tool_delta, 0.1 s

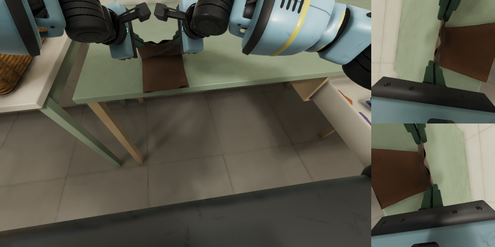R -26 265 475, -39 65 65, -10 -73 67, 2. L -141 265 455, 19 66 72, 11 72 -69, 2. Base. Head -8 58. Camera 1178, 0 85 53, 100 0 0

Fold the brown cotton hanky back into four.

R501485497496500498498 L500515497505500502499 B500500500 E500500
